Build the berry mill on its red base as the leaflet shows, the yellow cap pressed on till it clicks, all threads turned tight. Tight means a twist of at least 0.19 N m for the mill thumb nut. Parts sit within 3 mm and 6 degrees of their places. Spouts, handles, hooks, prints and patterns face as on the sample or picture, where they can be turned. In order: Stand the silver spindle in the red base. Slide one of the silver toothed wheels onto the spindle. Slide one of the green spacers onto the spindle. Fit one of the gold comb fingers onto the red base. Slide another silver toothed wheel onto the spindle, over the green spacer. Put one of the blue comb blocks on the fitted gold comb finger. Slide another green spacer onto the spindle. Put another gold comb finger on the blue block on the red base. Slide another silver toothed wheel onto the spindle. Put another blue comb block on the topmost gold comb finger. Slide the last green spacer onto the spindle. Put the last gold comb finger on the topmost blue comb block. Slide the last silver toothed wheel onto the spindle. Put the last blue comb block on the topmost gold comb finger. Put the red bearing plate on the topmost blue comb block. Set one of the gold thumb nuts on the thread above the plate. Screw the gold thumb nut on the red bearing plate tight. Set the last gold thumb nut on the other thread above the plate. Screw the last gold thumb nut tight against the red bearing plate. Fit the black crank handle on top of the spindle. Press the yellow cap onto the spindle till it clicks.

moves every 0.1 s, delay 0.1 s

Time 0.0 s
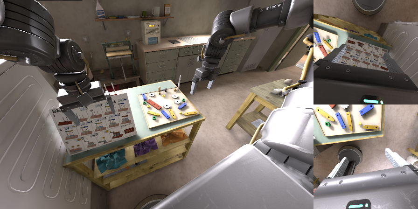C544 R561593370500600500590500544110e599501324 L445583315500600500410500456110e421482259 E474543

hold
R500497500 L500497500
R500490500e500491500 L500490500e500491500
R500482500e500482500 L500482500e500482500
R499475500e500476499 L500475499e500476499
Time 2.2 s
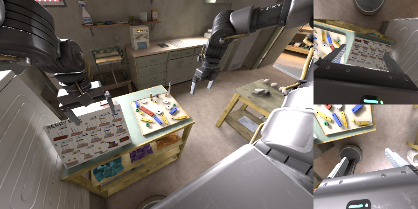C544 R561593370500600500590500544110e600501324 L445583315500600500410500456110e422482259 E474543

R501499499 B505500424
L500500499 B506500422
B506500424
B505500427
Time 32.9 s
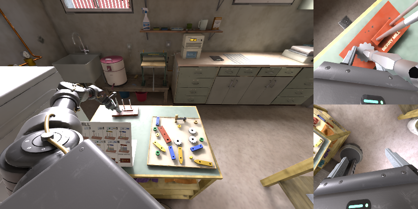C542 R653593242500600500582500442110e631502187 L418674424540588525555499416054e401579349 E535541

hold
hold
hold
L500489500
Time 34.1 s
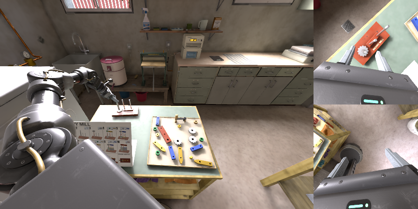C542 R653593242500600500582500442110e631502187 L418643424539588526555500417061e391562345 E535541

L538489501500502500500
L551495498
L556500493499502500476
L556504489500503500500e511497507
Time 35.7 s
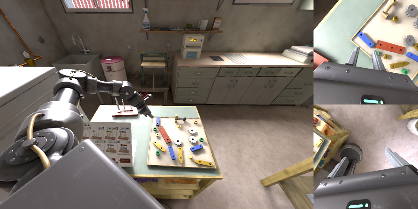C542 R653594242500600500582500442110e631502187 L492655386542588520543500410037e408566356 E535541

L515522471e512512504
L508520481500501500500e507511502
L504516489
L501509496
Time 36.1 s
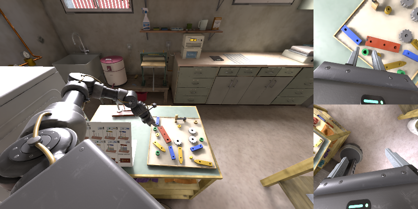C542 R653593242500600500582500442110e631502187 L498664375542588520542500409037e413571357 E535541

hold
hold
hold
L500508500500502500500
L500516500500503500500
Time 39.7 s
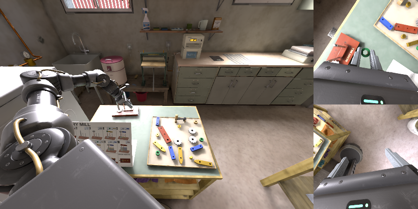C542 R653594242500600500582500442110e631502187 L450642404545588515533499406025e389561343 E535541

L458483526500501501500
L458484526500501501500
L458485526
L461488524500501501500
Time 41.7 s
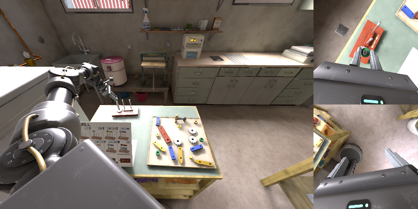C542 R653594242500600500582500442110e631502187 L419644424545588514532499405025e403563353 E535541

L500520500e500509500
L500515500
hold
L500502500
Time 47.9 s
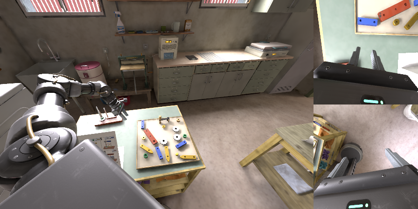C542 R653594242500600500582500442110e631502187 L441666393540592497492500400033e393567346 E535541

B500500477
R498499502 L497501500
R498499503 L497501500
hold
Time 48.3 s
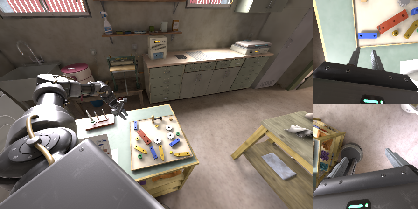C542 R653594242500600500582500442110e631502187 L441666393540592497492500400033e393567346 E535541

hold
hold
hold
hold
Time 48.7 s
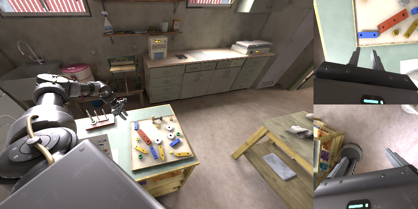C542 R653594242500600500582500442110e631502187 L441666393540591497492500400033e393567346 E535541

hold
L503495494500501500500
L507491485500503501500
L514492472500506501500
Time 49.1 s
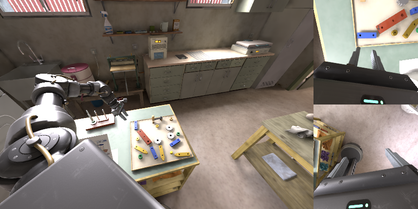C542 R653594242500600500582500442110e631502187 L442665391540592496491500400033e392567345 E535541

L520498460500509501500
L522504454500511501500
L523508452500511502500
L523510453500511502500
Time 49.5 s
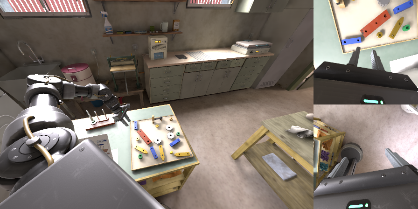C542 R653594242500600500582500442110e631502187 L449665375537592492478500402033e388566343 E535541

L523512453500512502500
L522514454500512501500
L521515457501511501500
L518516463501509501500e514507510
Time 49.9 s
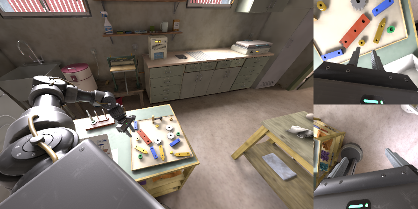C542 R653594242500600500582500442110e631502187 L459670355533593486462500408033e390568344 E535541

L514515470500507501500
L509513480
L505512488500502500500
L502507495500502500500
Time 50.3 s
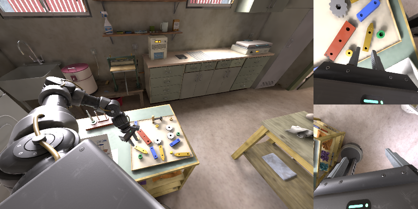C542 R653594242500600500582500442110e631502187 L464676344530594484454500411033e395571347 E535541

hold
hold
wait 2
L500508500500500500503
L501516500
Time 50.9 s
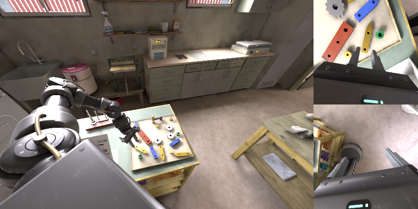C542 R653594242500600500582500442110e631502187 L464677343530594484453500412033e396572348 E535541

L501521500
L500520500
L500517500
L500512500
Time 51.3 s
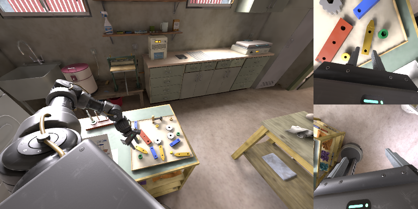C542 R653594242500600500582500442110e631502187 L465685343530594484453500412036e399576349 E535541

L500506500
hold
L500500499
L500500499500499500464
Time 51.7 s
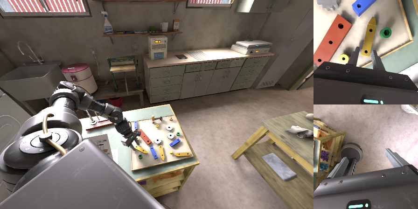C542 R653594242500600500582500442110e631502187 L465688343530594484453500412036e401578349 E535541

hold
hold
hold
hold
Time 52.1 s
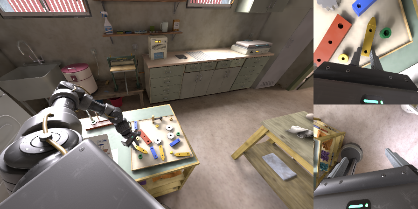C542 R653594242500600500582500442110e631502187 L465688343530594484454500411023e400578349 E535541

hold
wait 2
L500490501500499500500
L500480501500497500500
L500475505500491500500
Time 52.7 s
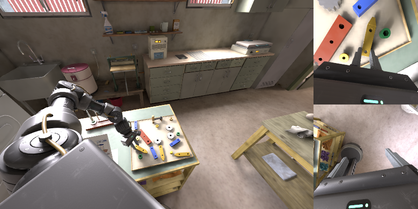C542 R653594242500600500582500442110e631502187 L465686343530594484455500411023e400578349 E535541

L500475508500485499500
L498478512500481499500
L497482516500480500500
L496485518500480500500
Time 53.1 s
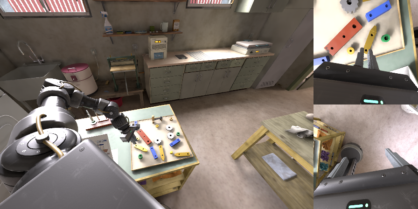C542 R653594242500600500582500442110e631502187 L464677347533594491472500404012e393572346 E535541

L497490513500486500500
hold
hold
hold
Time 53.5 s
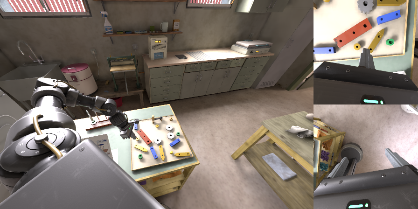C542 R653594242500600500582500442110e631502187 L463673352534594497492500400000e390570344 E535541

L500500498500502500534
L500501496500505500500
L501503493500510500500
L501505492500513500500
L501506492500514500500
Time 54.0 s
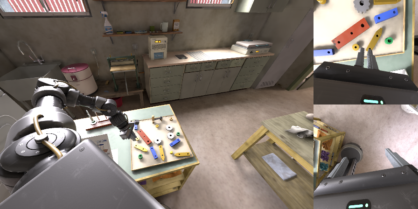C542 R653594242500600500582500442110e631502187 L463673350534594495484500401018e391571344 E535541

L500506492500514500500
L500505493500513500500
L500504494500510500500
L500504496500507500500
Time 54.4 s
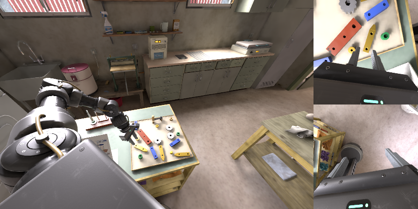C542 R653594242500600500582500442110e631502187 L464676347532594488465500406034e393572346 E535541

L500503497500504500500
L500502498
L500501499500501500500
hold
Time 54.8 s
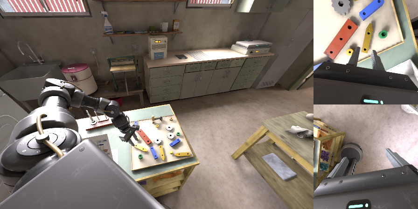C542 R653594242500600500582500442110e631502187 L464677346531594486458500409034e394573346 E535541

hold
L501508500
L501516500
L500520500
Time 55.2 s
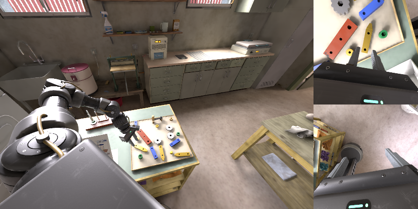C542 R653594242500600500582500442110e631502187 L464678346531594486458500409034e395573347 E535541

L500520500
L500517500
L499513500
L500507500
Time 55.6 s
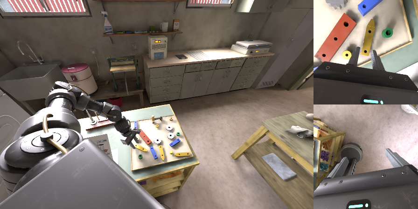C542 R653594242500600500582500442110e631502187 L464687345531594485458500409034e398578348 E535541

hold
hold
L500499500500500500466
hold
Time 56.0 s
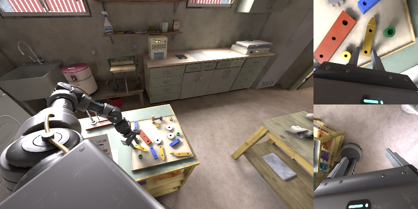C542 R653594242500600500582500442110e631502187 L464688345531594486458500409034e399579348 E535541

hold
hold
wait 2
L500491500500499500500
L500482501500498500500
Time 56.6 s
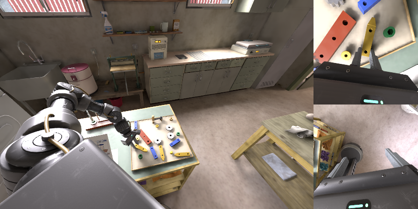C542 R653594242500600500582500442110e631502187 L464688345531594486458500409023e399579348 E535541

L499479506500493500500
L498481511500487500500
L497484516500483500500
L496486519500481500500
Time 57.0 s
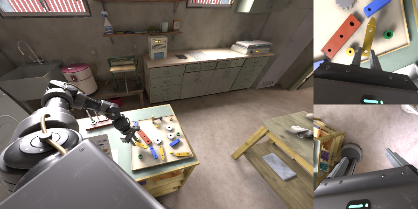C542 R653594242500600500582500442110e631502187 L463681348532594489467500406023e395575346 E535541

L496487520500481499500
L495488520500481499500
L494488519500480500500
L493489518501480500500
